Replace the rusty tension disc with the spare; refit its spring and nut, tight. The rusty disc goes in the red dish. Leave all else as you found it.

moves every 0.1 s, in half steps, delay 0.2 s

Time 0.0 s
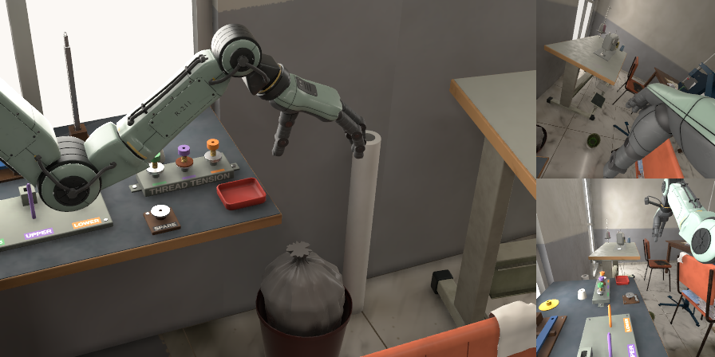C536 R523719584509599511599490508115t519487648i527625649m505626650r484626645e420710547

hold
Rm500498500
Ri497500500m500477498r500488501
Ri495500500m501448482r500451492
Ri493500499m502436455r502430465
Rm502453450r503440438
Rm502480464r504472445
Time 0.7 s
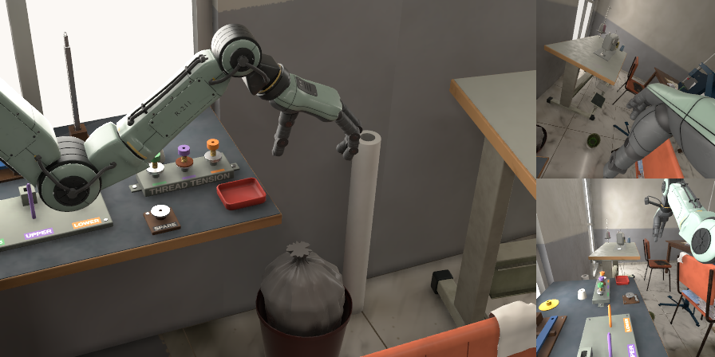C536 R523719584509599511599490508099t519487648i524624649m506586640r483592643e420710547

hold
Rm500498492r500500491
Ri500501500m500499494r500500497
R491502504499498498500t500503501i500497500m500500496
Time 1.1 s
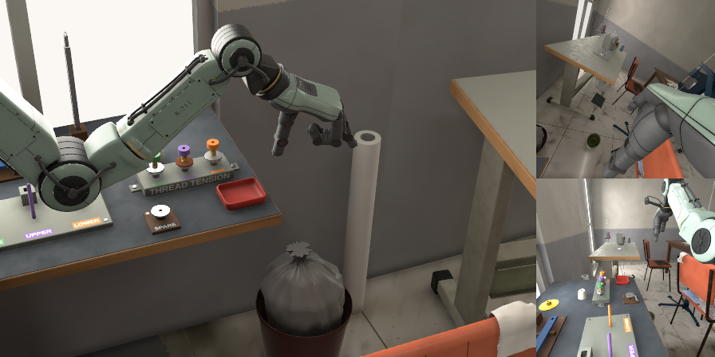C536 R523719584509599511599490508081t520487647i520621650m508553595r487548582e420710547

R476506512501496496500t500507501i500494500
R455510524502494491500t500510501i500491500
R433514536503490487500t500511500i500490500
R421520544502486485500t500510500i500490500
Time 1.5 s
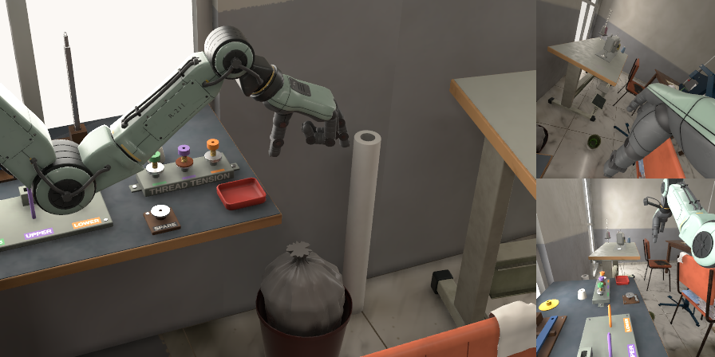C536 R518720587512599511599487511070t520494649i520614650m508553590r487548580e414714547

R415524547502486485500t500510500i500489500
R413526548502486485500t500511500i500489500
R411526548504486484500t500511500i500489500
R413526548505486486500t500511500i500489500
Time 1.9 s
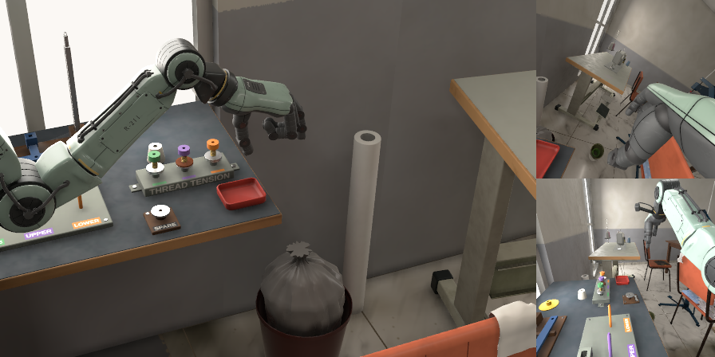C536 R503724596521597514595476519053t520505649i520602650m508553590r487548580e400720545

R415528547504484491500t500510500i500489500
R415530547503484497500t500510500i500494500
R418530549504484499500t500510500i500495500
R418532549504484501500t500499500i500498500
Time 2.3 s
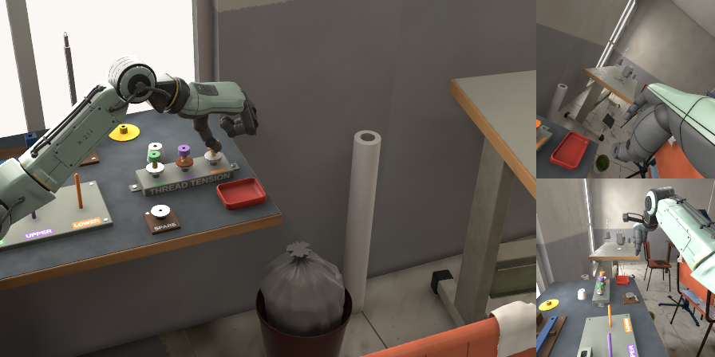C536 R481731609528594520589467530031t520520649i520588650m508553590r487548580e378726537

R417532547504484501500t500510498i501485497m500500498r500500498
R421530544504484501500t500501500i500498500m500500499r499500500
R426530542504484501500t500504500i499501500m500500501r500500501
R441526534502488501500t500507499i500496499m500500501r500500501
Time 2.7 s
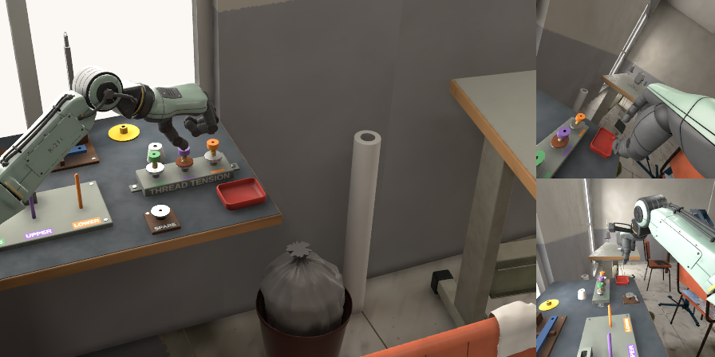C536 R465737619527593525585465539020t520526648i521579649m508553589r487548579e371726532

R461518523502492501500t502520495i503480495m500500496r500500497
R478510512t500501500i500501500m499500500r499500500
R491504504501498502500t499493502i498510502m500500501r500500501
hold
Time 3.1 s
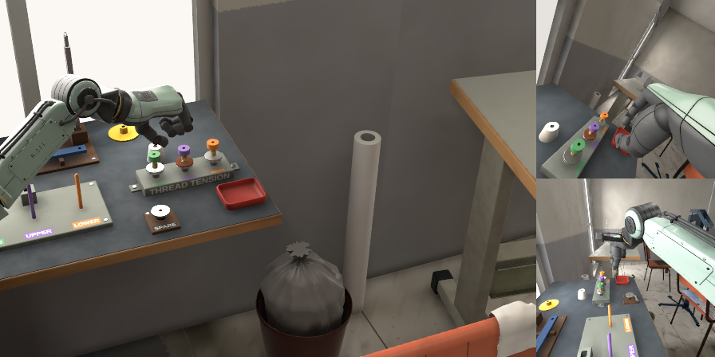C536 R453742625525593528582464545003t521539646i522570647m508552587r486548578e366727528

hold
R506506513495500505500
R509516527488500509500
R515526542481500515500
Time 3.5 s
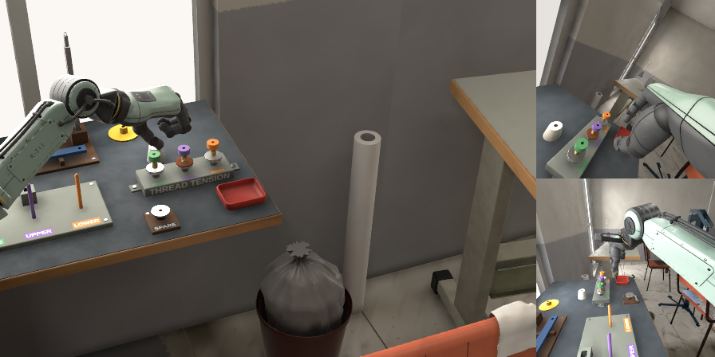C536 R453742626523593528582466545021t519528649i520584650m508552589r487548580e366727527

R518534553476500519500
R519538557473500522500
R518540553475500521500
R513542542481500515500
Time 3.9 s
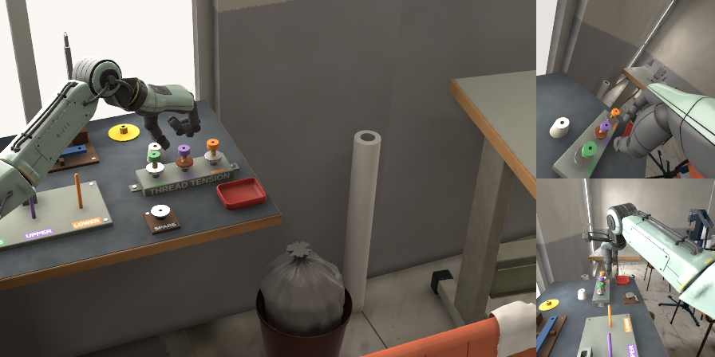C536 R456750637509599510586487549021t519528649i520584650m508552589r487548580e379725546

R508542529488500509500
R504536514495500505500
R501526502
R499512498
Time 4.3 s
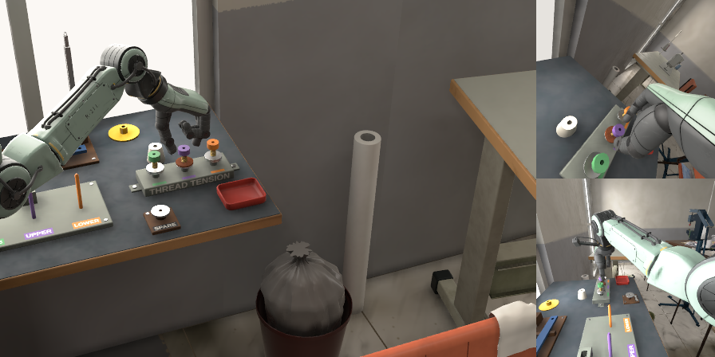C536 R458759643500600500587500550021t519528649i520584650m508552589r487548580e386722555

hold
R500500500
hold
Rt500504500i500499500
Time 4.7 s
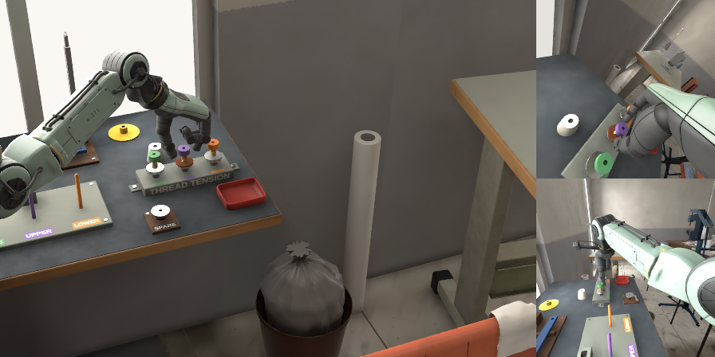C536 R458761643500600500587500550021t519528649i520584650m508552589r487548580e386722555

Rt500508500i500496500
hold
Rt500506500i500495500
Rt500502500i500495500
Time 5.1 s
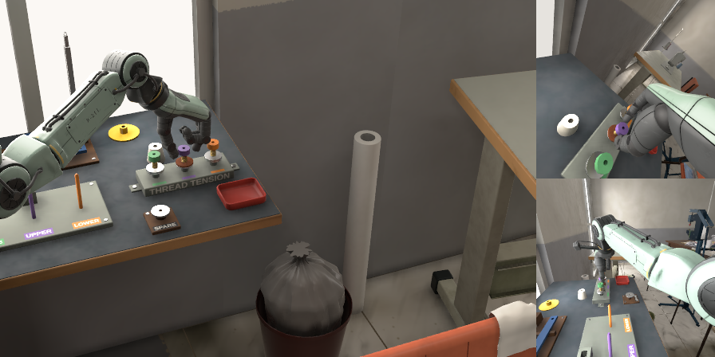C536 R458761643500600500587500550015t519533649i520582650m508552589r487548580e386722555

Rt500499499i500495500
Ri501495500
Ri501495500
Rt502513497i502489497m500500499r500500498
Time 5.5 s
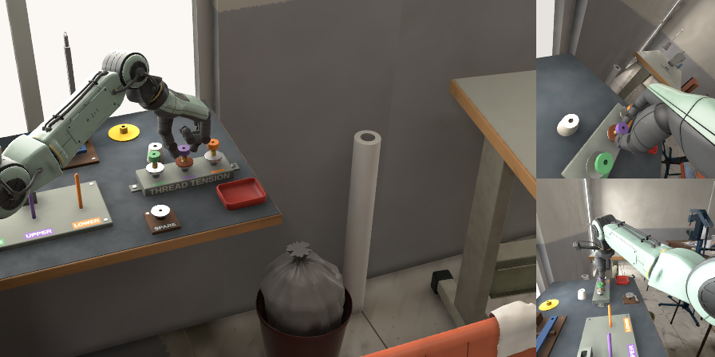C536 R458761643500600500587500550011t519534648i521576650m508552589r487548580e386722555

Rt503525493i504479492m500500496r500500496
R500500500500494500500t504534488i505470486
R500500500500472500500t504532488m500500496r500500496
R501498502500450500500m500500496r500500497
R501498502500442500500m500500496r500500497
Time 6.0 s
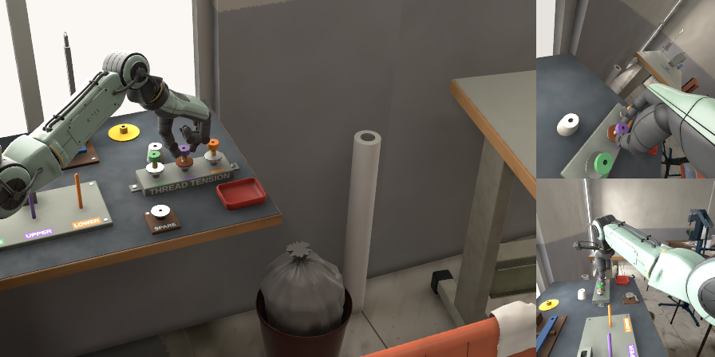C536 R458761643500600500586500552007t519537648i524574650m508553586r487548576e386722555

R500498500500440500500t509530489m500500496r500501497
R500498500500438500500
R500500500500436500500t511530489i498471487m500500496r500501497
R500498500500450500500
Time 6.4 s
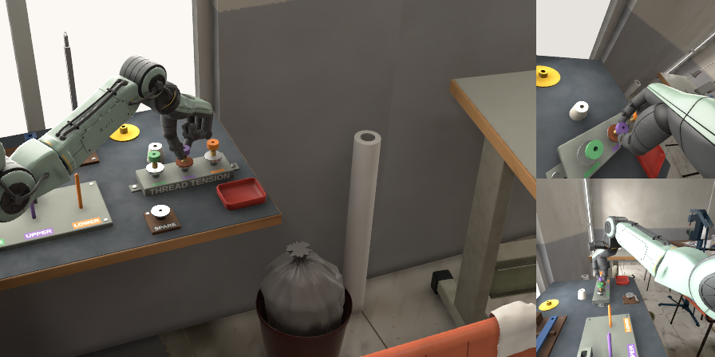C536 R458761643500600500557500582005t515538648i529572650m508553581r487549573e389722553

R499498498500478500500t511531488i500472487m500501497r500501497
hold
R499500498501500502500
Rt503531488i505471488m500501499r500501499
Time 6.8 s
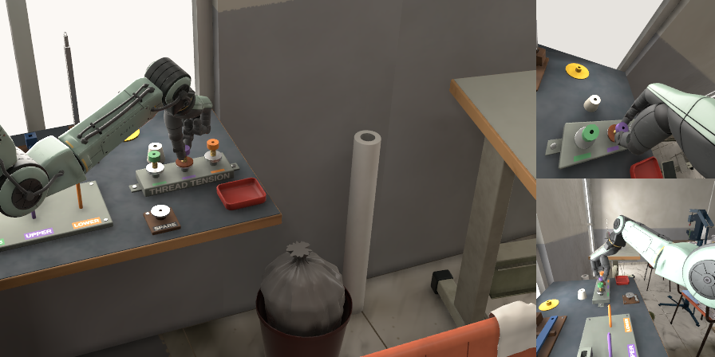C536 R458761643501600500525500597007t522537648i521574650m508553577r487550569e394720554

hold
Rt501516496i500484495
Rt505499500i490498499m500499501r500499501
Rt507498501i490502500
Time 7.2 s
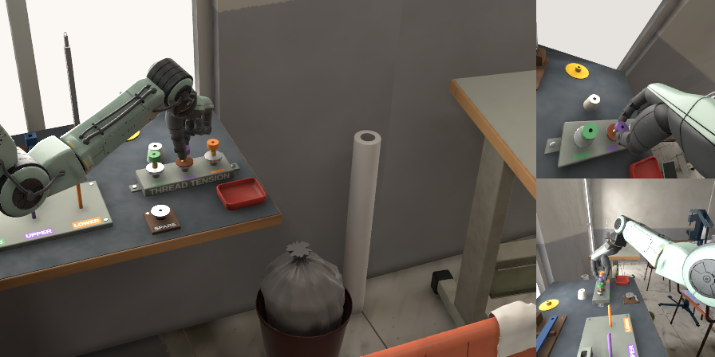C536 R459761643500600500525500597006t519539648i533573650m508554576r487551568e394720554

R500500500t504499500i497501499
hold
Rt501500499i498500499
Rt501496500i498503500
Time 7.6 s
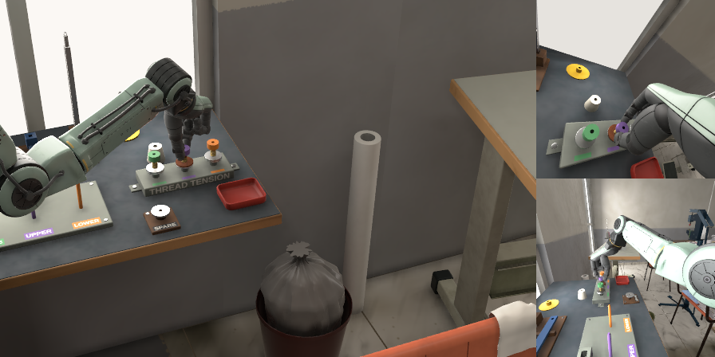C536 R458761643500600500525500597010t522535649i523576650m508553577r487550569e394720554

Rt501496500i498504500
hold
Rt499498500i500501500m500501504r500499504
Rt497499500m500500505r500499506
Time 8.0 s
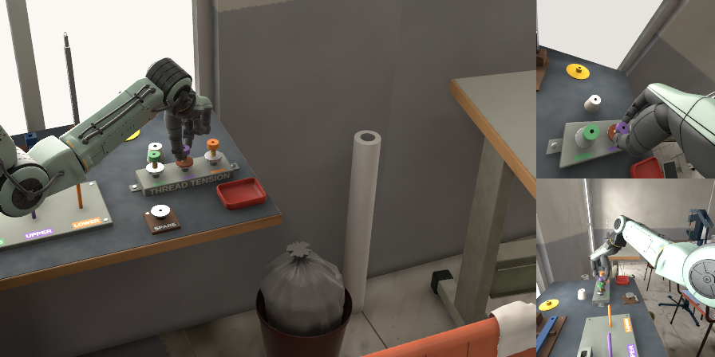C536 R458761643500600500525500597015t523532648i520580650m508553577r487550569e394720554

Rm500500506r500498507
Rr500499507
Rt499500500m500498505
Rt499500500i499500500m500498505
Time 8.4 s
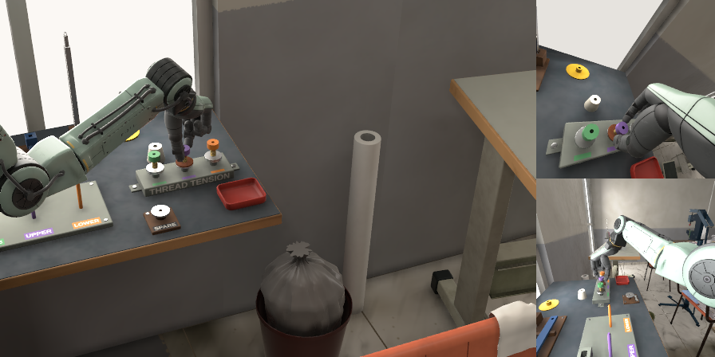C536 R458761643500600500525500597017t521531648i520581650m508553582r487549574e394720554

R506500492r500500501
R515500479m500500503r500500501
R501500481m500501502
R467500499
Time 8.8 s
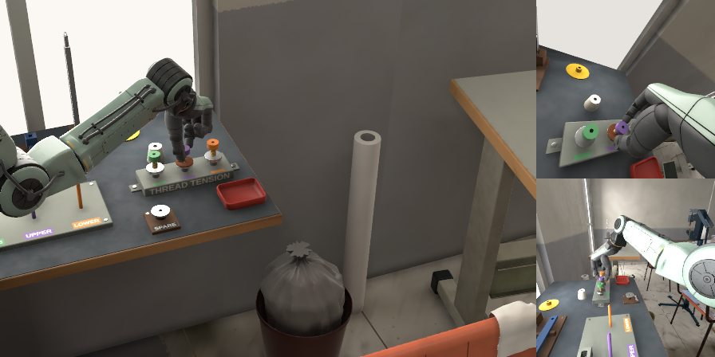C536 R459761643500600500525500597016t520531648i520581650m508551587r487548579e394720554

R458500521i500498500
R477502539
R516500535
R548500508
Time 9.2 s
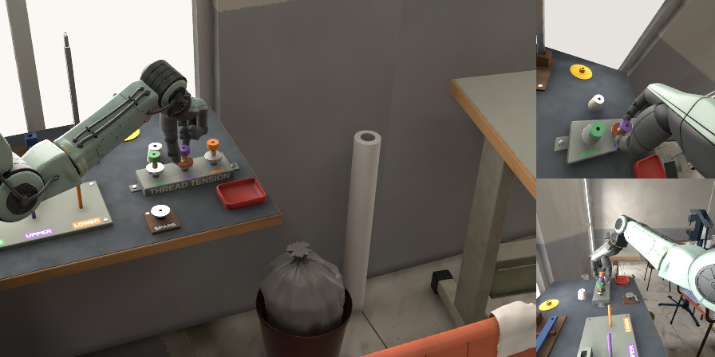C536 R455761642500600500526500597018t520531648i520584650m508552589r487548580e392721553

R546498479
R521498461t495507499
R483500467
R452500490t499501500
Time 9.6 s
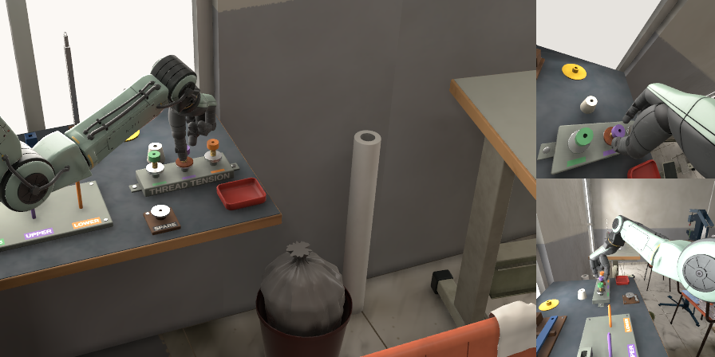C536 R462761643500600500526500597018t520529649i520581650m508552589r487548580e396719555

R453500519
R480502541
R519500534
R550500508
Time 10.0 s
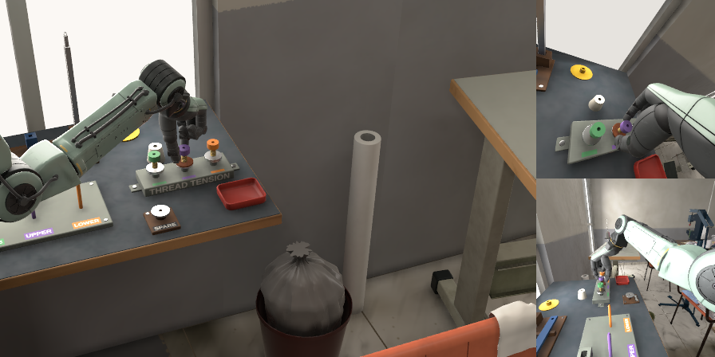C536 R455761642500600500526500597017t519532648i520583651m508552589r487548580e392721553

R546500479
R521498461t496507499
R481500468
R450500492t500501500
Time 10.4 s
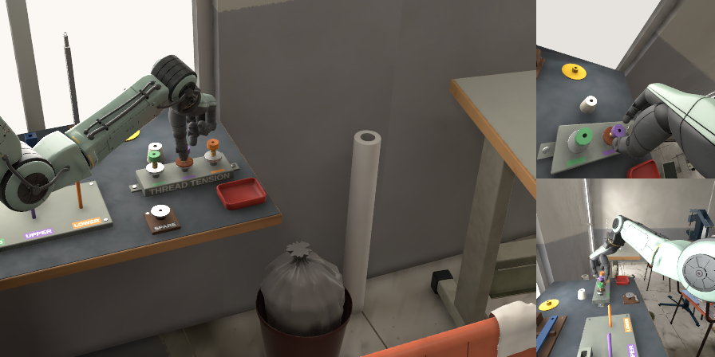C536 R461761644500600500526500597019t520528649i520581650m508552589r487548580e397719556

R453500519
R481502538
R519500534
R550500510
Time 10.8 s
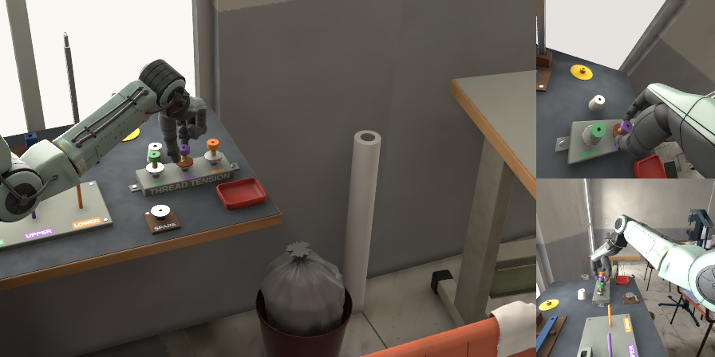C536 R454761642500600500526500597017t519532649i520583651m508552589r487548580e391721553

R547498481
R521498461
R483502465t498504499
R452500490t500501500
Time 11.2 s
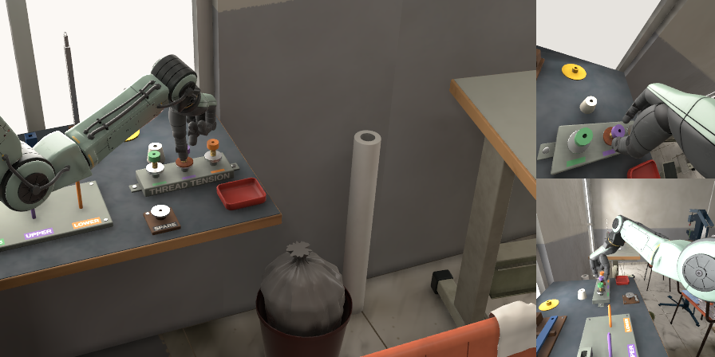C536 R461761645500600500526500597019t520528649i520581650m508552589r487548580e397718556

R453498519
R480502541
R519500534
R548500508
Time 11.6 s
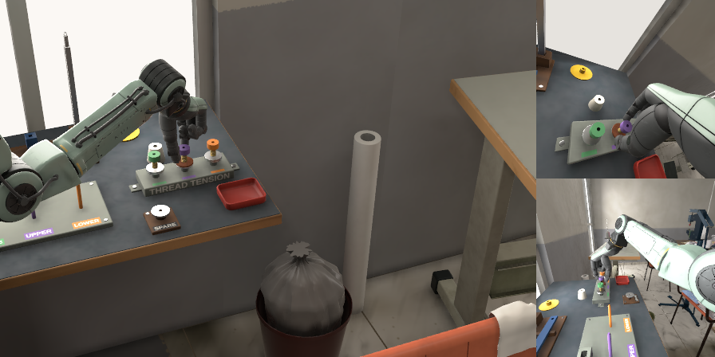C536 R454761643500600500526500597016t519532649i520582650m508552589r487548580e392720554

R546500479
R521498461t495506499
R483500467t498504499
R452500492t500501500
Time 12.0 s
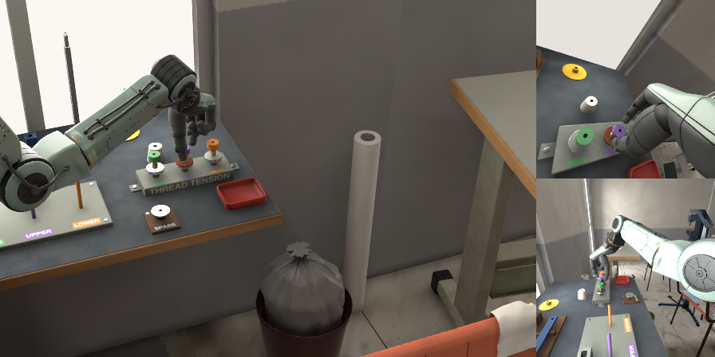C536 R461761644500600500526500597019t521528649i520581650m508552589r487548580e397719556

R453500519
R479502539
R519500534
R550498510
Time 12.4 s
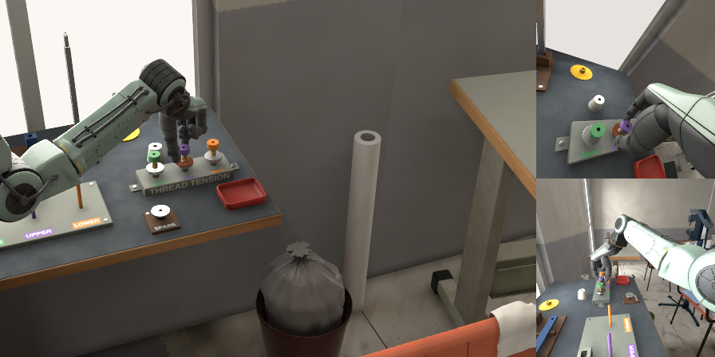C536 R455761642500600500526500597017t519532649i520583651m508552589r487548580e392721553

R547498481
R521500461t495507499
R481502466t498504499
R452498490
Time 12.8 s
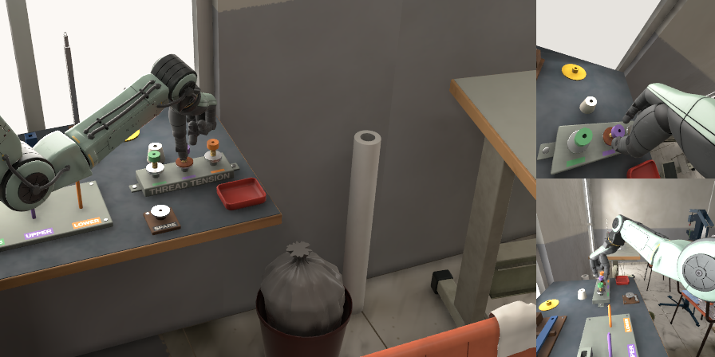C536 R461760645500600500526500597019t521528650i520581650m508552589r487548580e397718556

R453498519t501500500
R480502541
R520500536
R550500508
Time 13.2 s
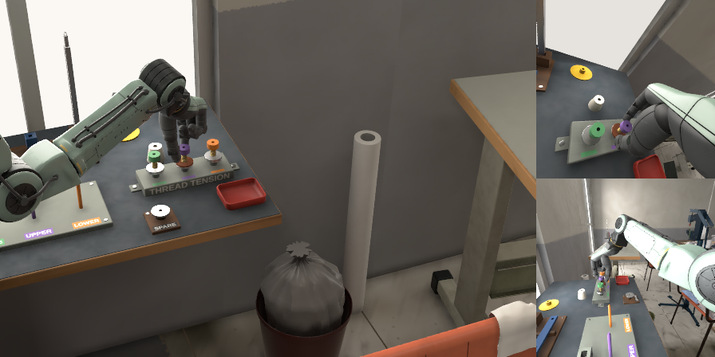C536 R454761643500600500526500597016t519532649i520582650m508552589r487548580e392720554

R546500479
R521498461t494506499
R483500465t497504499
R452500492t499501500
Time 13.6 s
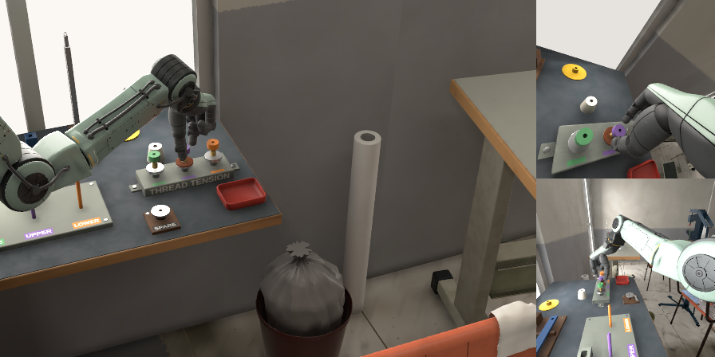C536 R461761644500600500526500597019t521528649i520581650m508552589r487548580e397719556

R454500521
R479502539
R519500534
R548498510
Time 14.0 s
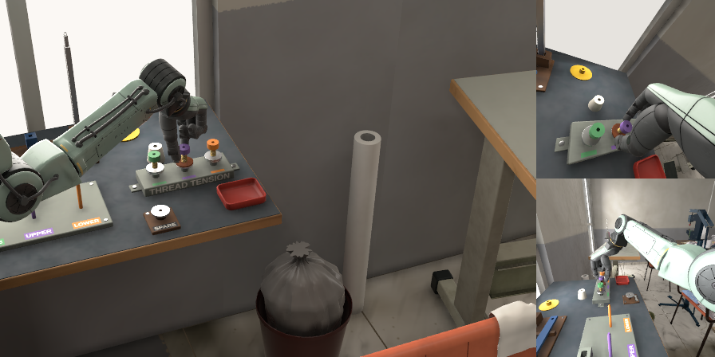C536 R455761642500600500526500597017t519532649i520583651m508552589r487548580e392721553

R546498479
R521500461t496507498
R483502465
R452498492t500501500
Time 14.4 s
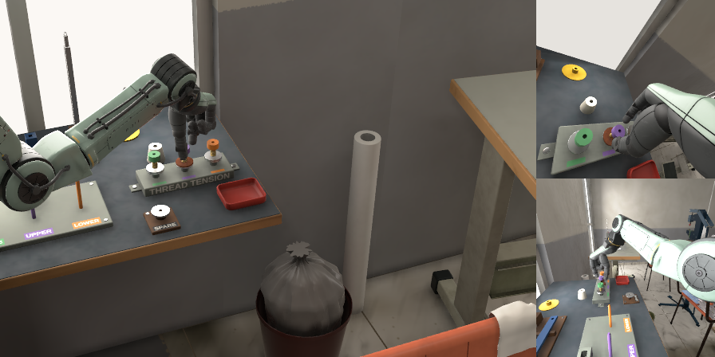C536 R462760643500600500526500597018t519530649i520581650m508552589r487548580e396719555

R454498521t500499500
R479502539
R519500534
R550500510
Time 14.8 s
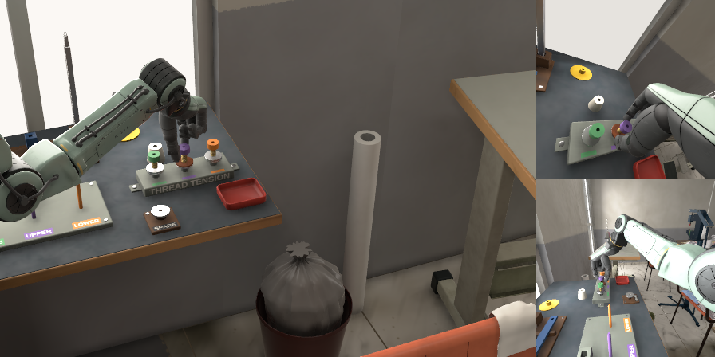C536 R454760644500600500526500597016t519532649i520582650m508552589r487548580e392720554

R546498479
R518498460t496507499
R481502466
R452500492t500501500
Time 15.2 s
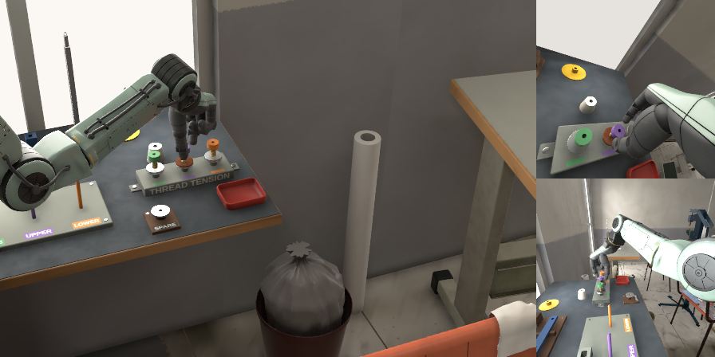C536 R462760643500600500526500597018t520529649i520581650m508552589r487548580e396719555

R462498512
R498500517
R520500513i501495499
R516500506
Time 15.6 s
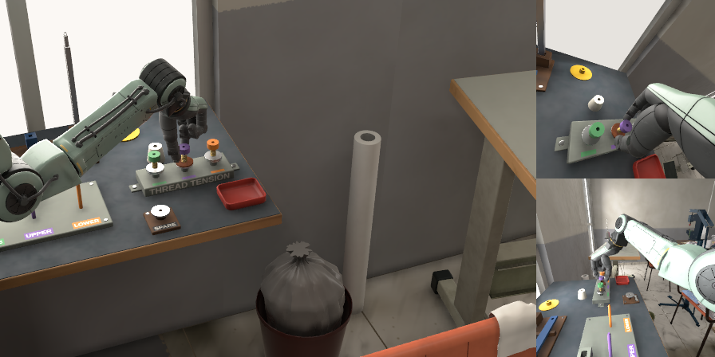C536 R455760642500600500526500597017t519531648i520583651m508552589r487548580e393720554

Ri500499500
Ri499501500
hold
Ri500501500
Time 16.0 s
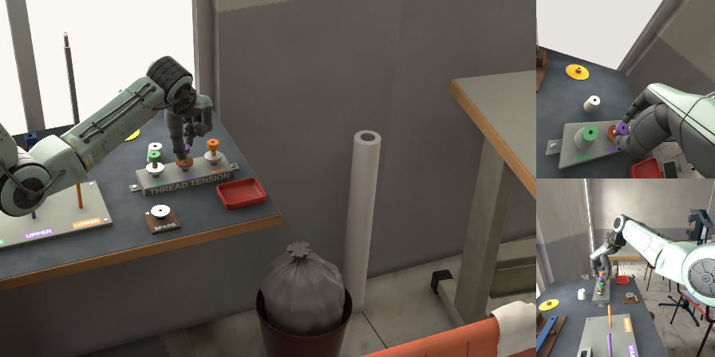C536 R458760643500600500525500597016t519531649i520580650m508552589r487548580e394720555

R503500497
R510500485
R512500476
R484500488
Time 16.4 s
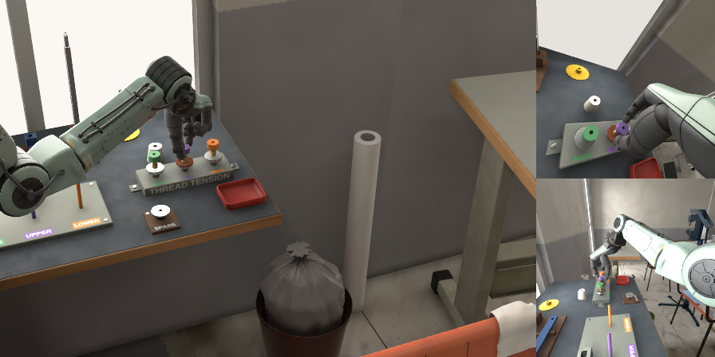C536 R459760643500600500525500597016t519531649i520581650m508552589r487548580e394720554

R457500509i500499500
R467502531
R496502540i501494499
R533498522i500498499
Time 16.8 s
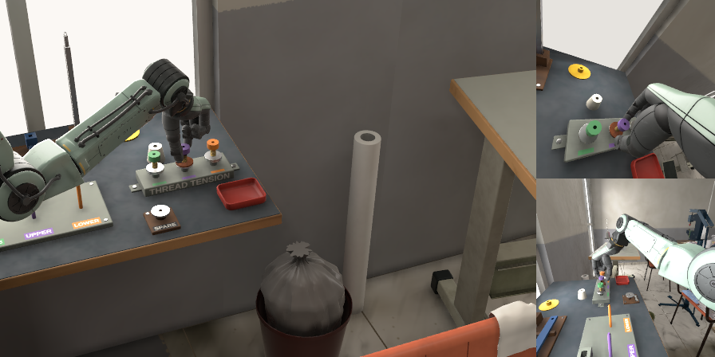C536 R455760642500600500526500597017t519531649i520584650m508552589r487548580e392721554

R552500494500500500500
R535500470i500501500
R502498460t497506499
R465500476
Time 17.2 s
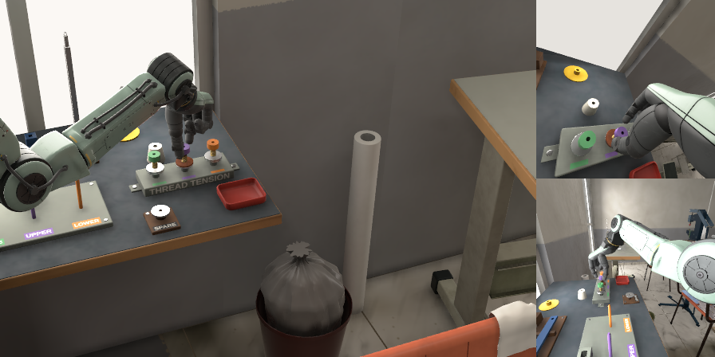C536 R460760645500600500526500597021t522526649i520580649m508552589r487548580e396719557

R448498506t500501500
R465500532
R499502542i500494499
R535500524i500498500
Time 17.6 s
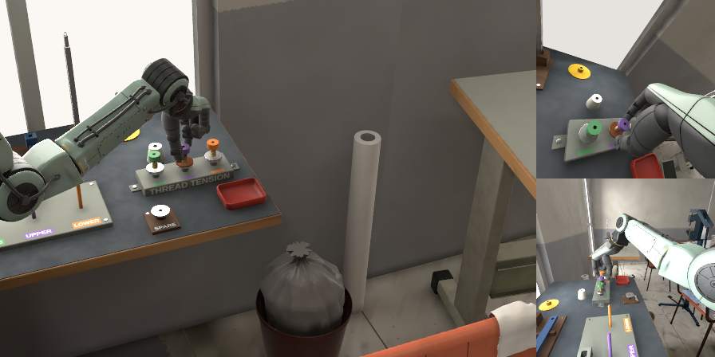C536 R456760641500600501526499597018t519532648i520586650m508552589r487548580e392721553

R552500494
R535500468
R502500460t497507499
R465500476t499502500
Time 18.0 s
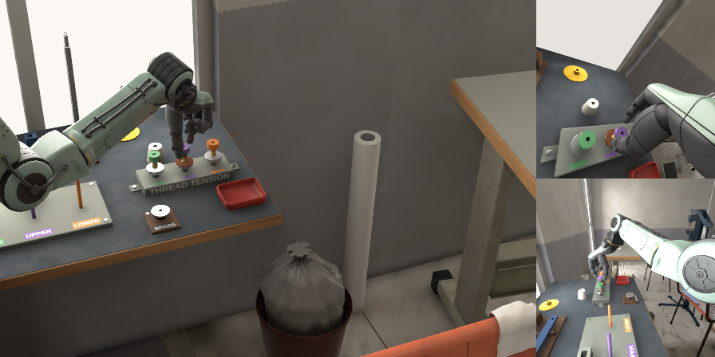C536 R460760645500600500526501597021t522526649i520581650m508552589r487548580e396718557

R448498506
R465500532t500499500
R499502542i501495499
R535500524
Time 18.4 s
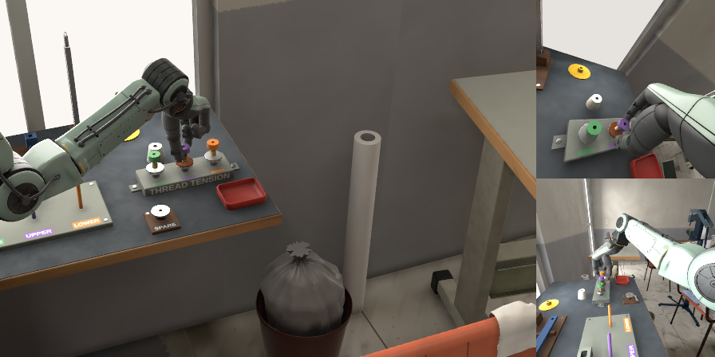C536 R454760642500600500526500597017t519532649i520583650m508552589r487548580e392721554

R552500494
R535500468
R502498460t497507499
R465500476t499502499i499500500
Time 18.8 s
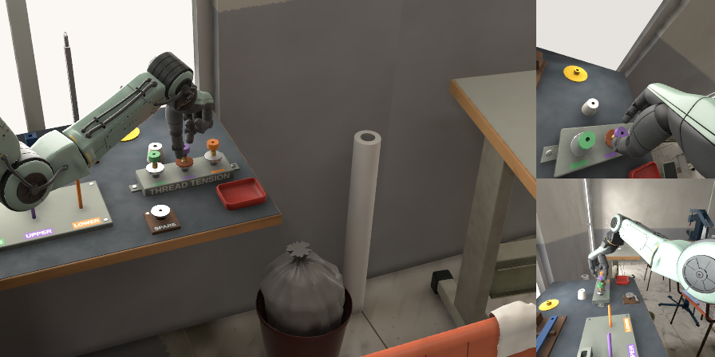C536 R460760645500600500526501597021t522526649i521580650m508552589r487548580e396718557

R448500506t500501500
R465502530
R498502540
R535498524i500499500
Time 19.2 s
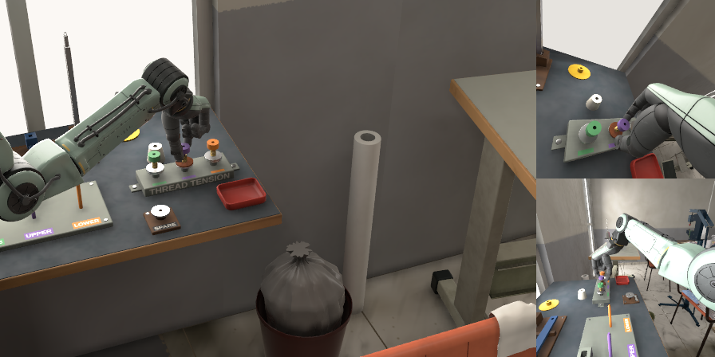C536 R456760642500600501526499597018t519532648i519585650m508552589r487548580e392721553

R552500494
R535500470
R502498460t497506499
R465500476
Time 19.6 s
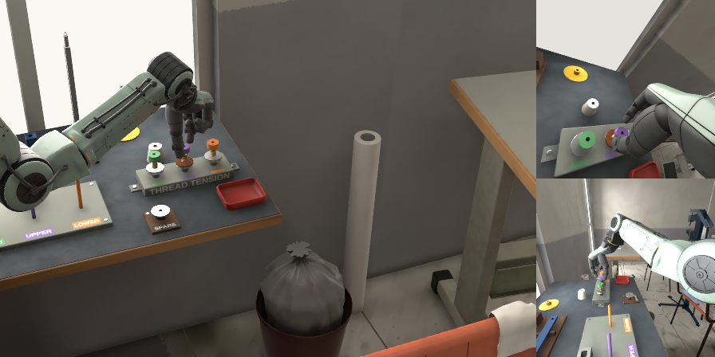C536 R460760645500600500526501597021t522526650i520581650m508552589r487548580e396718557

R448500506t500501500
R465502532t501500500
R499502542i501494499
R535498524i500498500
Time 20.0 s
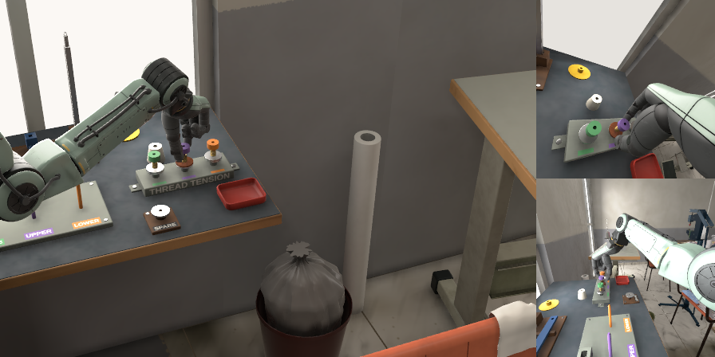C536 R456760641500600501526499597018t519532649i519585651m508552589r487548580e392721553

R552500494
R535498468t495504499
R504498460t495507499
R467502476t499502500
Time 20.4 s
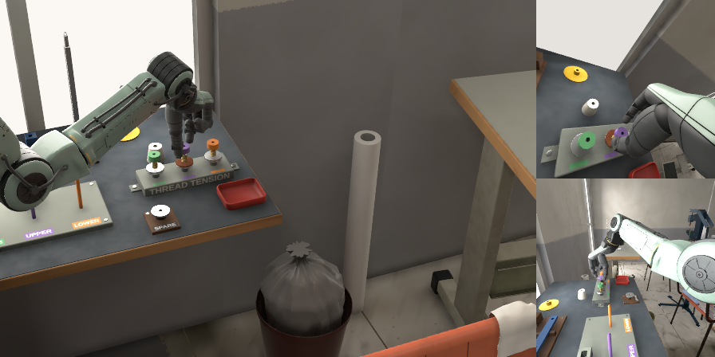C536 R460760645500600500526501597021t523526650i520581650m508552589r487548580e396718557

R448500506
R463500533
R498502540i501495499
R535500522
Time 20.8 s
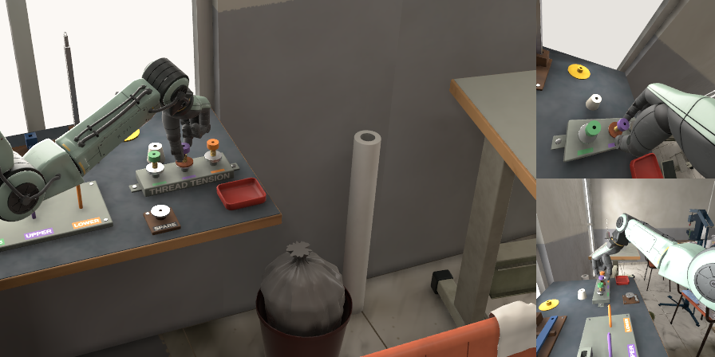C536 R456759641500600501526499597018t519532649i519585651m508552589r487548580e392721553

R551500497
R525498485i500501500
R488498485t497506498
R479500489t499504499
